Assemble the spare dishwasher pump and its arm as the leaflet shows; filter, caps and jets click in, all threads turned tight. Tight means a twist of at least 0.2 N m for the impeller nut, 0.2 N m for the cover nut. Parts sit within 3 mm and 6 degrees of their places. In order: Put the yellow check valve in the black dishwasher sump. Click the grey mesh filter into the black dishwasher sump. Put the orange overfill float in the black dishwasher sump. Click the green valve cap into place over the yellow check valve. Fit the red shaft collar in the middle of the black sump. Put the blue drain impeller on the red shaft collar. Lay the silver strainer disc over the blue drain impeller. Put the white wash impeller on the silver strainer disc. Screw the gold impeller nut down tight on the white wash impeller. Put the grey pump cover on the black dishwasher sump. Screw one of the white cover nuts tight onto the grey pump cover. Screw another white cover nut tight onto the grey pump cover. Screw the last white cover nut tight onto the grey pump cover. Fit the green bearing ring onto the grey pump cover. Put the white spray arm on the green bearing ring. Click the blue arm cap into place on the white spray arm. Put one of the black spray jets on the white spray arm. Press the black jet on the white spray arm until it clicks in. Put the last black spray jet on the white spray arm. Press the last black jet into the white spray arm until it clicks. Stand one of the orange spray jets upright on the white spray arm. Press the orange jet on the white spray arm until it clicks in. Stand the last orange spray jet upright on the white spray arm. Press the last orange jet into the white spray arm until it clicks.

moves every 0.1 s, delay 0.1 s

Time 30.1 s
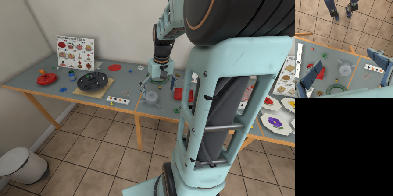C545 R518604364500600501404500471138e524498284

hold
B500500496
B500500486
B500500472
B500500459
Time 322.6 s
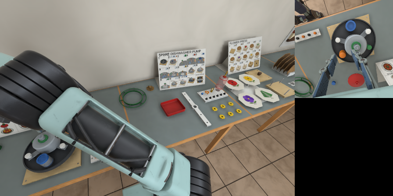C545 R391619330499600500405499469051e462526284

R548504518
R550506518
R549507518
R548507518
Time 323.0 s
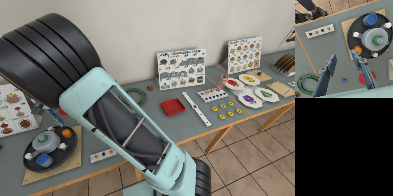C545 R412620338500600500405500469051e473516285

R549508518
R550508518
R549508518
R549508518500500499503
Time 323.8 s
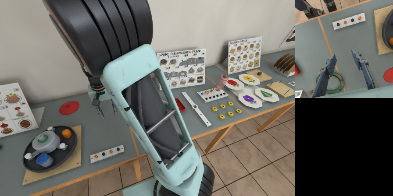C545 R456627353500600500405500469054e491507290

R549508518
R548507517
R549508518
R549508518
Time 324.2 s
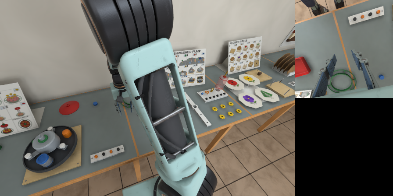C545 R477631360500600500405500469054e497507294

R549508518
R548507518501500500500
R548508518
R548508518500501500503e509507519
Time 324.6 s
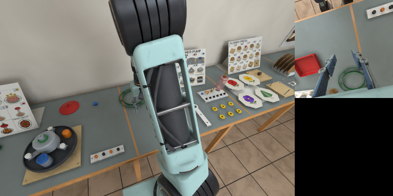C545 R499634368500600500405500469054e503507301

R548508519
R548508518
R549508518
R548508518
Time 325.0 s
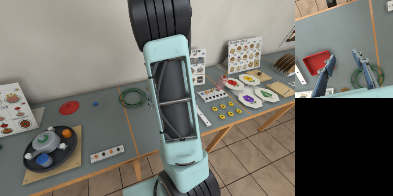C545 R521638375500600500405500470057e509511310

R548508518
R550508518
R550508518
R547508518501500500503
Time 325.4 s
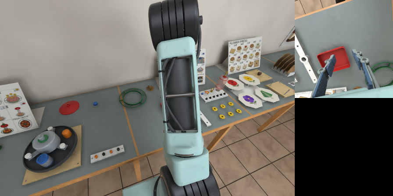C545 R542641383500600500405500470057e518516320

R548508518
R549508518e522520520
R548508518
R549510518
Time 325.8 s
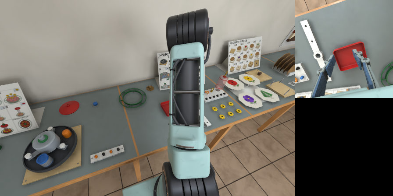C545 R563645390499600500405499470060e528524328

R549512518
R544516516
R539522515
R529525511
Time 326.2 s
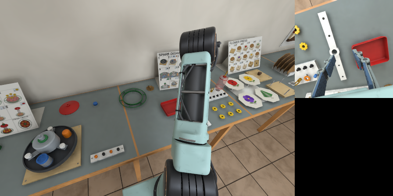C545 R585650397500600500405499470060e541536336

R516523506
R505515502
hold
hold
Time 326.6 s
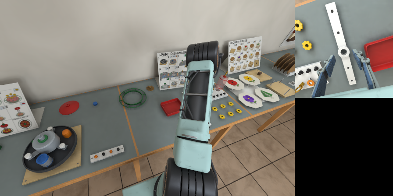C545 R593659400500600500405500470060e547545340

hold
hold
R500508500
R500515500
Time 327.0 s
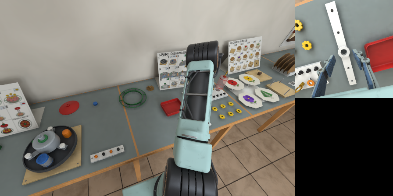C545 R593659400500600500405500470060e547544340

R500519500
R500518500
R499516500
R499514500
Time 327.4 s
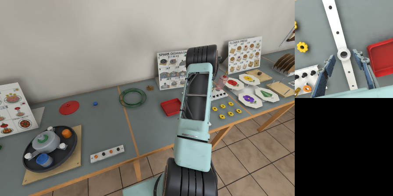C545 R593666400500600500405500470060e548549342

R500508500
hold
hold
R500500500500500500460
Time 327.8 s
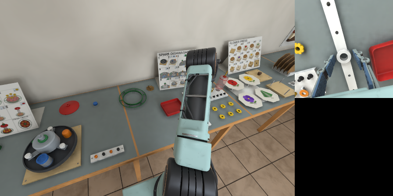C545 R593670400500600500405500470060e549551343

R500500500500500500460
R500500500500500500460
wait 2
R500500500500500500460
R500500500500500500460
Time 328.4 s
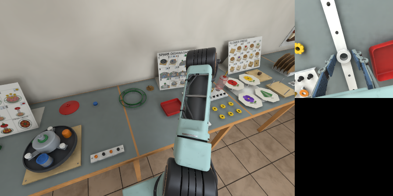C545 R593670400500600500405500470050e549551343

R500500500500500500490
R500500500500500500490
R500500500500500500490
R499495500
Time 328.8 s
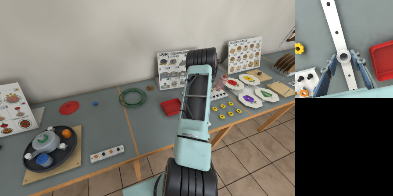C545 R593670400500600500405500470045e549551343

R499487499500501500500
R493476497500503500500
R483466493500507500500e480473491
R472463488499511500500
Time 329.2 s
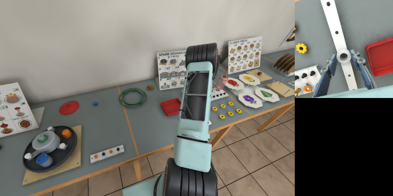C545 R590663399500600501404500473045e547546341

R464468483499514500500
R458474481499517500500
R454478479499518500500
R453482478499519500500
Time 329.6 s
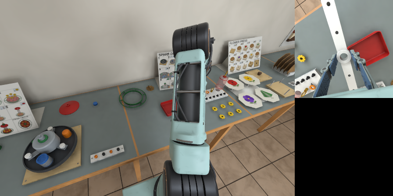C545 R574650392500600501400500496045e534531334

R454485479499519500500
R453486479499519500500
R453486479499518500500
R452486478499519501500e469483475
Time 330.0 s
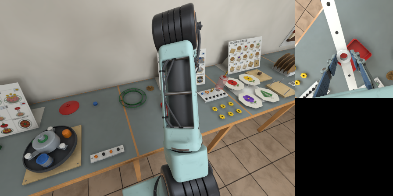C545 R553643383501600501403500525045e519520324

R453486478499519501500
R453487479499518500500
R454486479499518500500
R454486479499519500500
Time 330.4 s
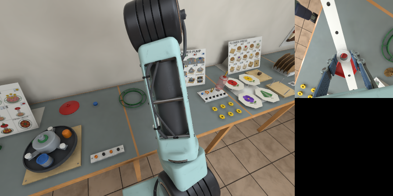C545 R532637374500600501414500551045e506513312

R453486479499519500500
R453486479499519500500
R453486478500519500500
R452487478500519500500
